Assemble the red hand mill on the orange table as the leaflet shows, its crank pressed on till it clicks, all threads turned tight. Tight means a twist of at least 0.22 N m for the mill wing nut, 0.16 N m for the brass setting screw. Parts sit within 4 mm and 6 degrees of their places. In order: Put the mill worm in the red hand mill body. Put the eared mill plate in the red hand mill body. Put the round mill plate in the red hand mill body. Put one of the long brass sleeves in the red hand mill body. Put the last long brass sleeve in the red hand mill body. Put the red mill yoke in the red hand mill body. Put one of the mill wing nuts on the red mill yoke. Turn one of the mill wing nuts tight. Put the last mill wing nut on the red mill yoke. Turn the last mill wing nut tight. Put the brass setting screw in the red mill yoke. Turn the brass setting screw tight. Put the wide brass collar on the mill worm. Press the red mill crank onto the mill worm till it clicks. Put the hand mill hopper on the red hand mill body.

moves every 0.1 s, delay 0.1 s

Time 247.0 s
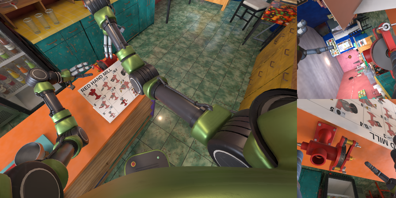C560 R449609400494599489487489401126t500425646i512574647m488574647e497594328 L412626375589516543464582544126t500575645i512426647m488426646e413640278

L520466477522521526500
L522467476522521526500
L524468476523521526500
L526469476523521526500
L528470475523521526500
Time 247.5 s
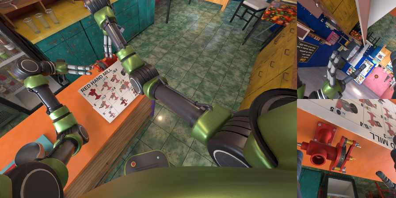C560 R449609400494599489487489401126t500425646i512574647m488574647e497594328 L421613364589539525458546578126t500575645i512426647m488426646e414639280

L530470475523521525500
L532470476524521524500
L533469477524522523500
L533469480524523523500
L530469484523523522500
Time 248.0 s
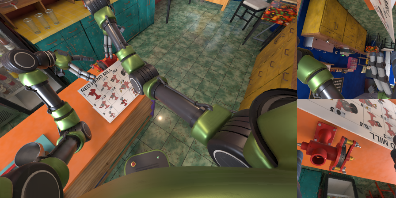C560 R449609400494599489487489401126t500425646i512574647m488574647e497594328 L433601354576563517477501597126t500575645i512426647m488426646e417637284

L524472488521521521500
L516476492519518519500
L509483494515513516500
L504488495511509512500
L502493496506505507500
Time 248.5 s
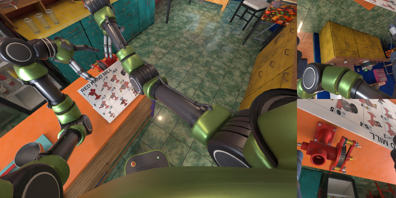C560 R449609400494599489487489401126t500425646i512574647m488574647e497594328 L439593351561577518505473596126t500575645i512426647m488426646e418633291

L501496497503502503500
hold
hold
hold
B500500502
B500499506
